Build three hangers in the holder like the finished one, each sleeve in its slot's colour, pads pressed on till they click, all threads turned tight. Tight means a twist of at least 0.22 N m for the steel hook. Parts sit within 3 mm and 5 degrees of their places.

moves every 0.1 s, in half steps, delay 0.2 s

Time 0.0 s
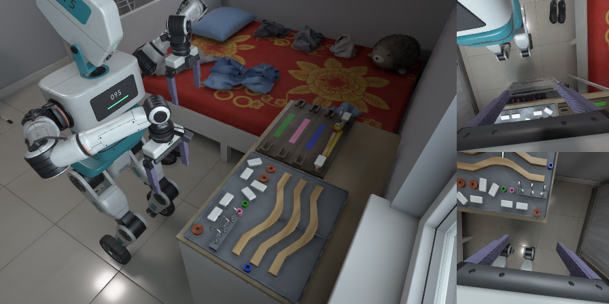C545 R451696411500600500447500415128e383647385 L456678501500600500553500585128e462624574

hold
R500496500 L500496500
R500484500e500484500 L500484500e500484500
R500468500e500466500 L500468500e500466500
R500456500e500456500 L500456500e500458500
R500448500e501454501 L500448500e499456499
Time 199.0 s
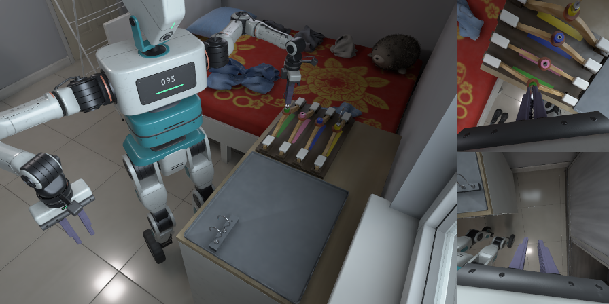C545 R399695357500600500428500431026e334636394 L562717541500600500487500401003e509647593

L500500500500524500540
L500500500500506500540
L500500500500502500540
L500500500500500500540
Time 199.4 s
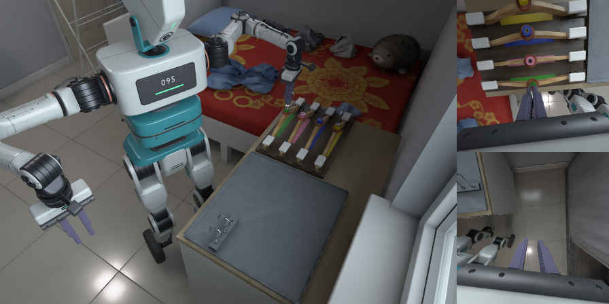C545 R399695357500600500428500431026e334636394 L562717541500600500450500414011e509647593

hold
hold
hold
L500500500500454500500
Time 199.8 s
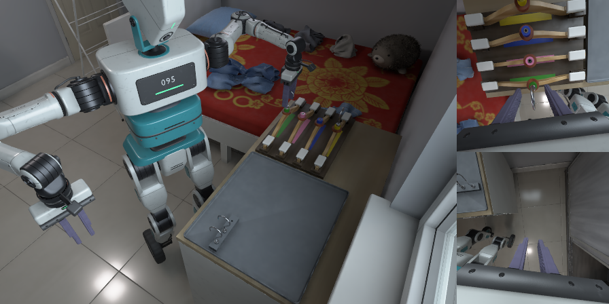C545 R399695357500600500428500431026e334636394 L562717541500600500450500414062e509647593

L500500500500410500500e501504499
L500500500500396500500
L500500500500396500500e500506500
L500500500500396500500e500508500
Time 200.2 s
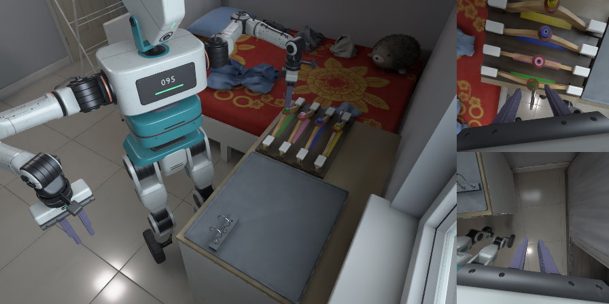C545 R399695357500600500428500431026e334636394 L562717541500600500501500400062e509647593

L499500499500394500500e500508500
L500500500500394500500
L500500500500396500500e497510500
L500500500500396500500
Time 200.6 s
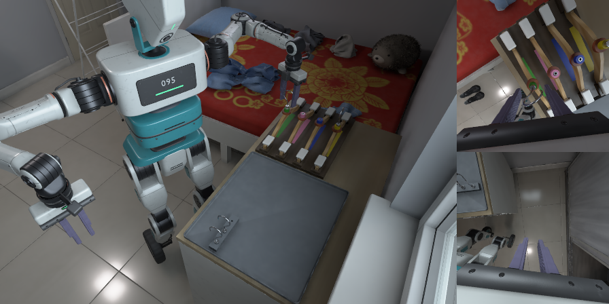C545 R399695357500600500428500431026e334637393 L562717541500600500573500432062e508649593

L500502500500394500500e501506499
L500502500500394500500
L500498500500396500500e501506499
L500498500500396500500
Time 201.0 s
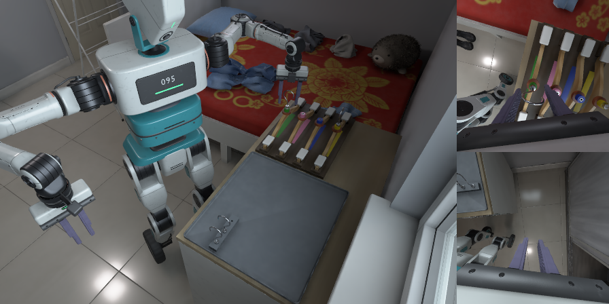C545 R399695357500600500428500431026e334636394 L562717541500600500600500496062e508650593

L500500500500394500500e501506499
L500500500499396501500
L500500500499396501500e497512500
L500500500500394500500
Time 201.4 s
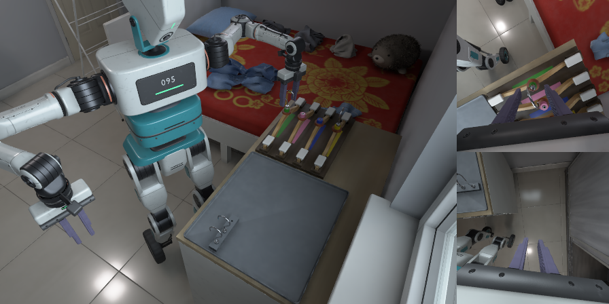C545 R399695357500600500428500431026e334636394 L562717541500600500572500569062e508651593

L500500500500394500500e503506497
L500500500500396500500e503508497
L500500500500396500500e499514499
L500500500500396500500
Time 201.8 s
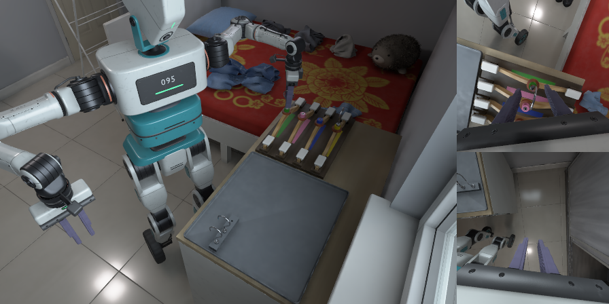C545 R399695357500600500428500431026e334636394 L562717541500600500490500599062e508653593

L500500500500396500500e500506500
L500500500499394501500
L500500500499394501500e497512500
L500500500500396500500
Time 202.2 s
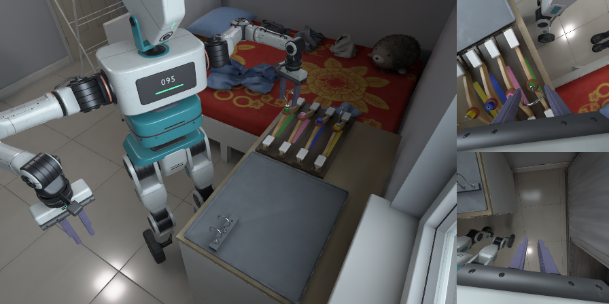C545 R399695357500600500428500431026e334636394 L562717541500600500421500561062e508655592

L501500499500396500500e497512500
L500500500500396500500
L500500500500402500460e497512500
L500500500500438500460
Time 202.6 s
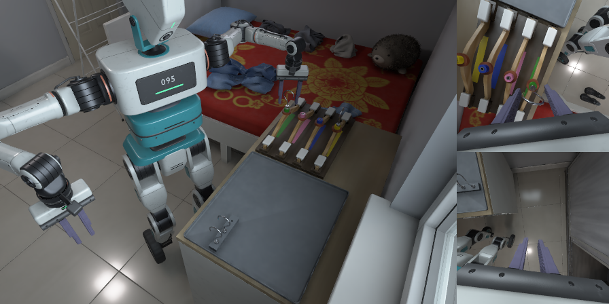C545 R399695357500600500428500431026e334636394 L562717541500600500401500486062e508657592

L500500500500484500460
L500500500500540500460
L500500500500584500469e501490501
L500500500500602500500
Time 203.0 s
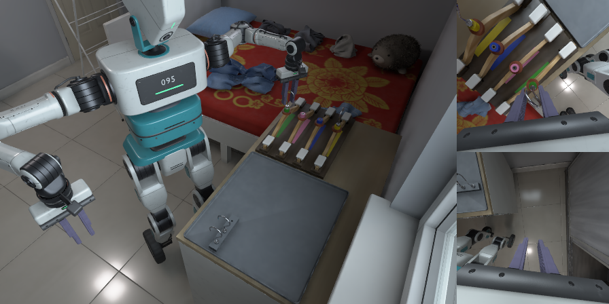C545 R399695357500600500428500431026e334636394 L562717541500600500404500472012e508657592

L500502500500604500500e497496503
L500502500500606500500
L500500500500606500500e503490500
L500500500500604500500
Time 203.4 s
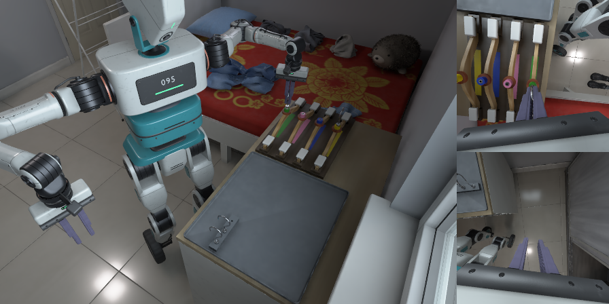C545 R399695357500600500428500431026e334636394 L562717541500600500413500549003e508655592

L500500500500604500500e497496503
L500500500500606500500
L501500499500606500500e503494500
L501500499500606500500
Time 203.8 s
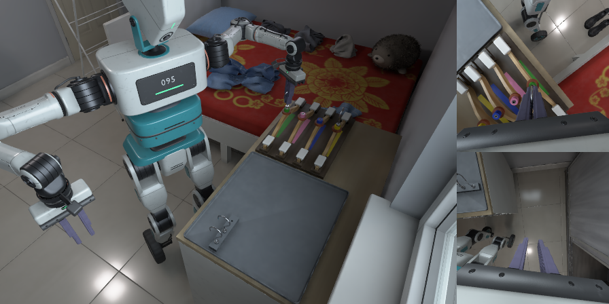C545 R399695357500600500428500431026e334636394 L562717541500600500475500597003e508653592

L500502500499604499500e496494501
L500502500499604499500
L500500500499606499500e496496501
L501500499500606500500
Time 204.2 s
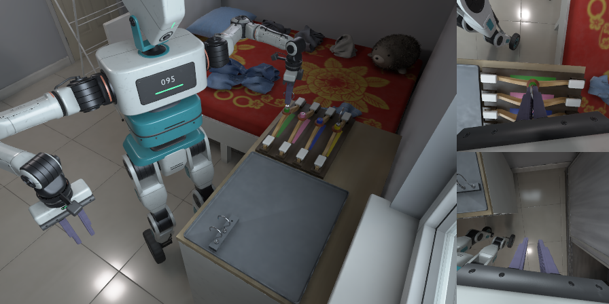C545 R399695357500600500428500431026e334635394 L562717541500600500552500585003e508651593

L500502497500604500500e503496500
L499502499500604500500
L499502499499606499500e496498501
L499502499500606500500
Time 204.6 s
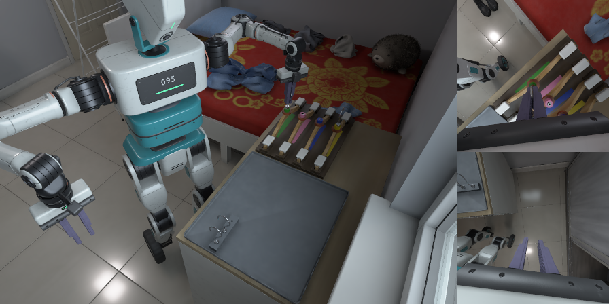C545 R399695357500600500428500431026e334636394 L562717541500600500598500521003e509650593

L499502499500606500500e500496500
L499502499500606500500
L499500499500606500500e500496500
L499500499500604500500
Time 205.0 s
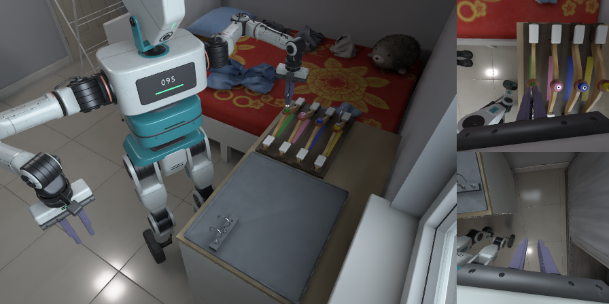C545 R399695357500600500428500431026e334636394 L562717541500600500588500452003e509649593

L499502499500604500500e501498499
L499502499500606500500
L499502499500606500500e500496500
L499502499500606500500
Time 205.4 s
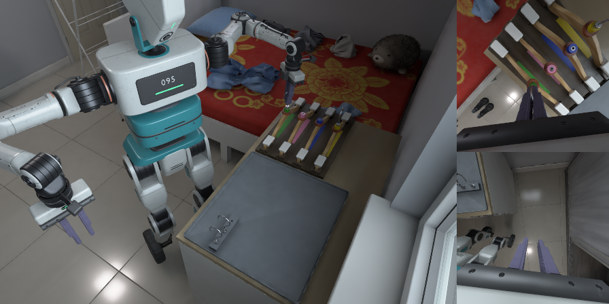C545 R399695357500600500428500431026e334636394 L562717541500600500527500404003e509648593

L499502499500598500540e501498499
L499500499500562500540
L500500500500524500540
L500500500500506500540
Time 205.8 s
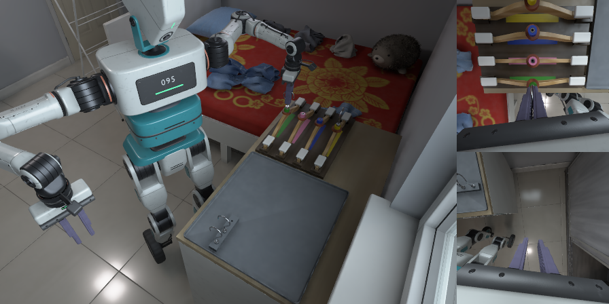C545 R399695357500600500428500431026e334636394 L562717541500600500454500411005e508647593

L500500500500500500524
hold
hold
hold
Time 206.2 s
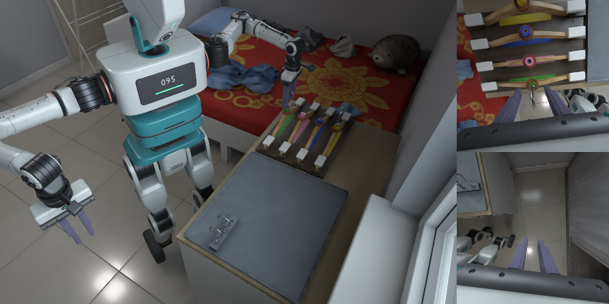C545 R399695357500600500428500431026e334636394 L562717540500600500450500414061e509647593

hold
L500500500500456500500e501506499
L500500500500410500500
L500500500500396500500e501506499
L500500500500396500500
L501500501500394500500e500504500
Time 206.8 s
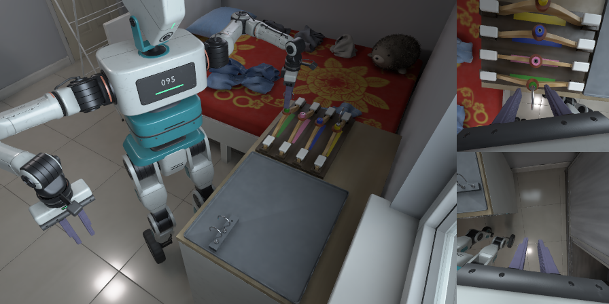C545 R399695357500600500428500431026e334636394 L562717540500600500491500400061e509648593

L501500501500394500500e500508500
L500500500500396500500
L499500501500396500500e496508501
L500500500500394500500
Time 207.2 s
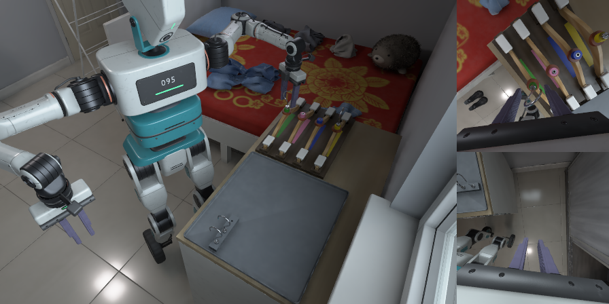C545 R399695357500600500428500431026e334636394 L562717541500600500566500425061e509649593

L500502500500394500500e501506499
L500502500500396500500
L500500500499396501500e501506499
L500498500499396501500e501508499
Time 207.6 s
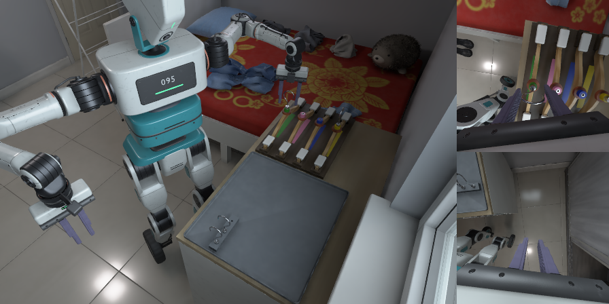C545 R399695357500600500428500431026e334636394 L562718541500600500599500486061e508650593

L500498500500394500500e497512500
L500500500500394500500
L500502500500396500500e501504499
L500500500500396500500
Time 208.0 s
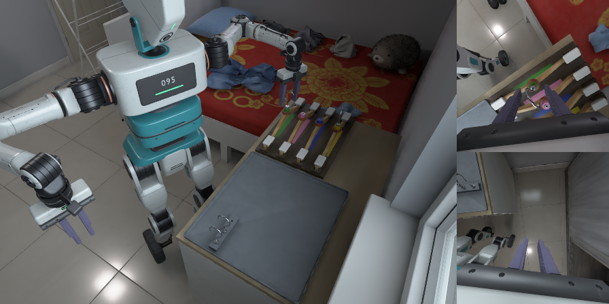C545 R399695357500600500428500431026e334636394 L562717541500600500572500569061e508652593

L499498499500396500500e501508499
L500500500499394501500e499516499
L500502500499394501500
L500502500500396500500e501504499
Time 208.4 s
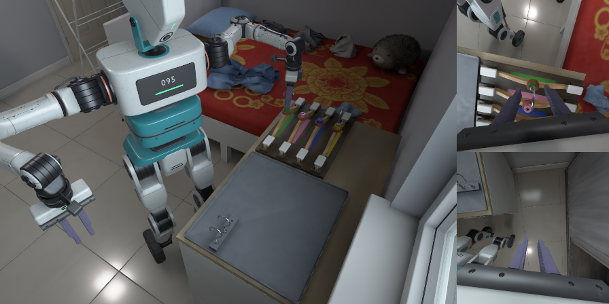C545 R399695357500600500428500431026e334636394 L562717541500600500500500600061e508654593

L500500500500396500500e499510499
L500498500500396500500
L500500500500394500500e503506497
L500500500500394500500e499516499
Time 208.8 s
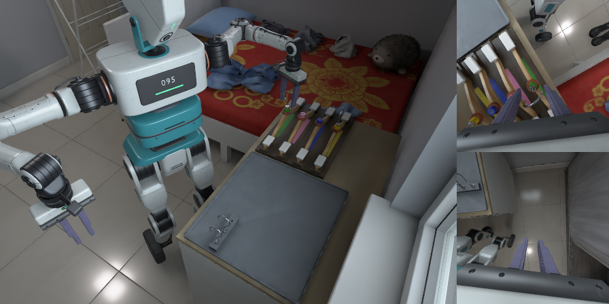C545 R399695357500600500428500431026e334636394 L562717541500600500435500576061e508655592

L500500500500396500500
L500500500500396500500e501508499
L500500500500402500460
L501500499499438499460
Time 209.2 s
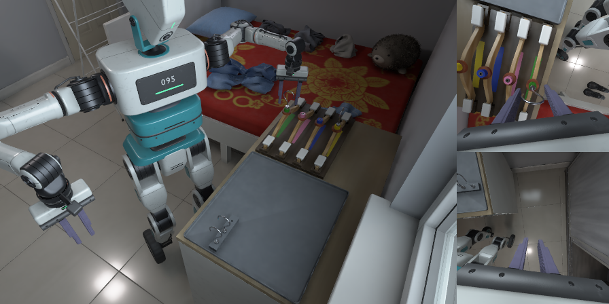C545 R399695357500600500428500431026e334636394 L562717541500600500400500505061e508657592

L500500500500484500460
L500500500500540500500e501500499
L500500500500584500460
L499502499500602500476e499494501
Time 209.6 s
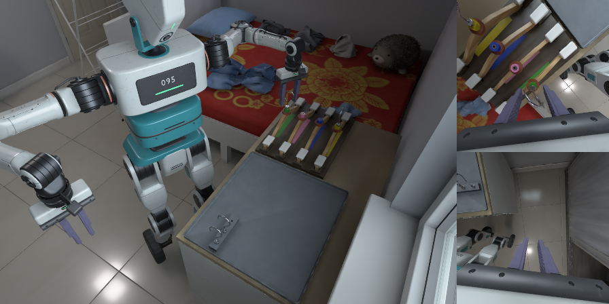C545 R399695357500600500428500431026e334636394 L562717541500600500408500460045e508657592

L500500500500606500500
L500500500500606500500e503490500
L500500500500604500500
L500500500500604500500e500496500
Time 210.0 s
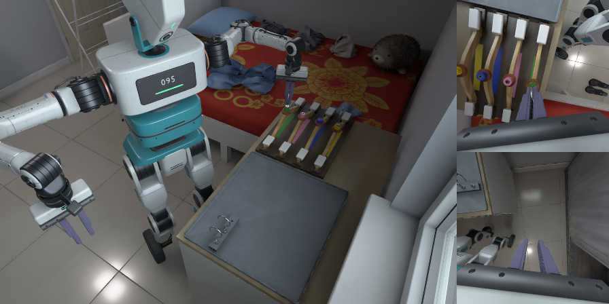C545 R399695357500600500428500431026e334636394 L562717541500600500408500540003e508655592

L500500500500606500500
L500500500500606500500e499494501
L500500500500604500500
L500500500500604500500e503492500
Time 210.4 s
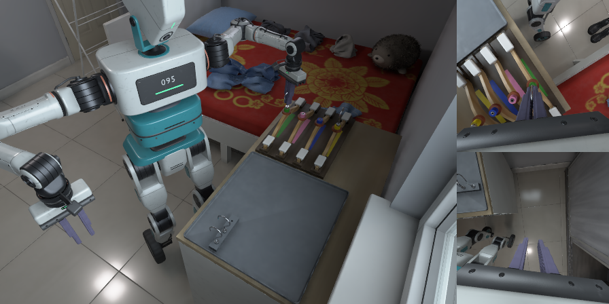C545 R399695357500600500428500431026e334636394 L562718541500600500465500594003e508654592

L500500500500606500500
L500500500500606500500e500496500
L500500500500606500500
L500500500500604500500e499496501
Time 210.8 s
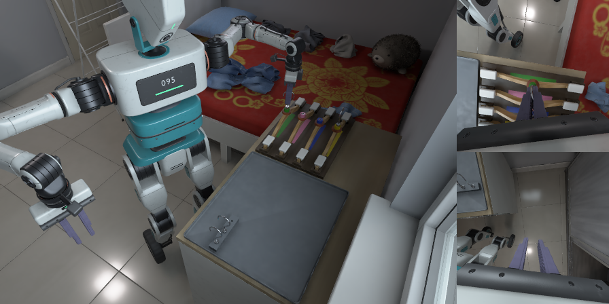C545 R399695357500600500428500431026e334636394 L562718541500600500544500590003e508652593

L500500500500604500500
L500500500500606500500e499496501
L499500499500606500500
L499500499500604500500e499496501
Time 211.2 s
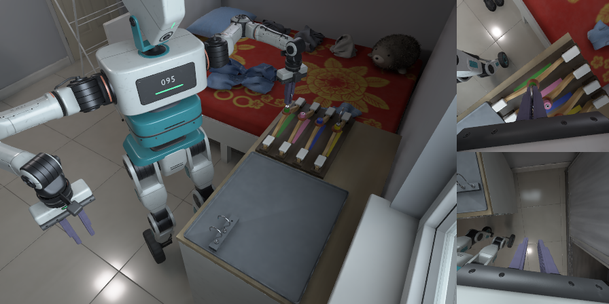C545 R399695357500600500428500431026e334636394 L562718541500600500595500531003e508650593

L499500499500606500500
L499500499500606500500e499496501
L499500499500606500500
L500500500500606500500e499496501
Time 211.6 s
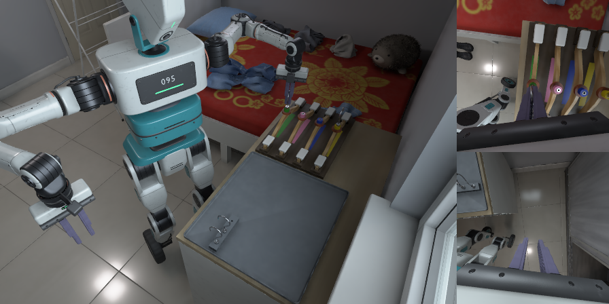C545 R399695357500600500428500431026e334635394 L562718541500600500592500461003e508649593

L499500499500604500500
L499500499500604500500e499498501
L499500499500606500500
L500500500500606500500e499496501
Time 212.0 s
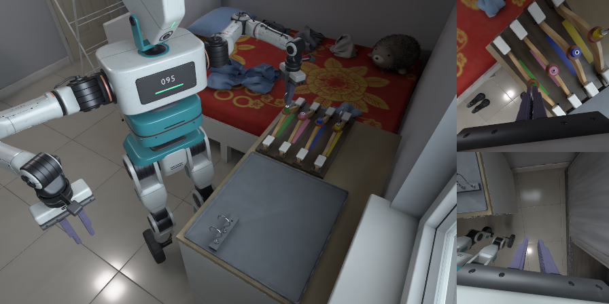C545 R399695357500600500428500431026e334636394 L562718541500600500527500404003e508648593

L501500499500598500540
L501500499500562500540
L500500500500524500540
L499500499500506500540
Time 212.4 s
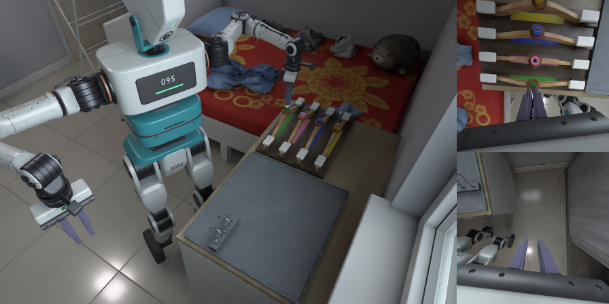C545 R399695357500600500428500431026e334636394 L562718541500600500454500411003e509646593

L500500500500500500540
hold
hold
hold
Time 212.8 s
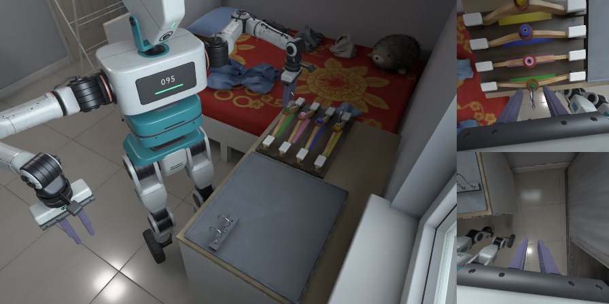C545 R399695357500600500428500431026e334636394 L562718541500600500450500414062e509646593

hold
L500500500500456500500e500508500
L500500500500410500500
L499500501500396500500e496508501
L500500500500396500500
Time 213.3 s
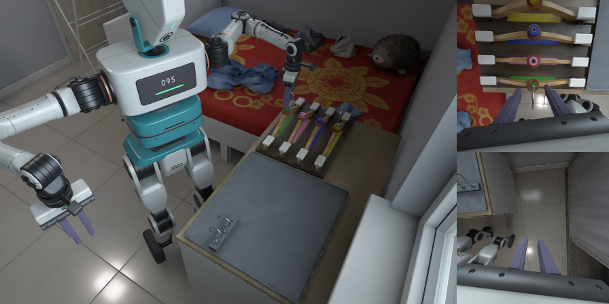C545 R399695357500600500428500431026e334636394 L562718541500600500471500404062e509647593

L500502500500394500500e501506499
L500500500500394500500
L500498500500396500500e496510501
L500500500500396500500
